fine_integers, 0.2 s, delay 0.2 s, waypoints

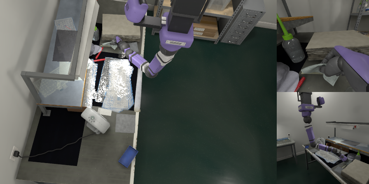R 382 -421 50, 65 -11 -75, -16 -99 0, 0, tips 13 42 123, 17 54 121, 6 37 80, -8 28 66, -17 31 57. Camera 263 925 1783, -8 -46 -88, -99 -7 13
38225,-42112,4999,28789,-2367,10885,0,1283,4231,12317,1747,5395,12055,617,3718,8034,-781,2807,6557,-1671,3090,5686

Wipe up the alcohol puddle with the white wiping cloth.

34335,-39462,5666,28812,-2262,10911,0,1651,5748,11765,1895,4524,11784,626,3628,7604,-782,2917,6333,-1631,3102,5740
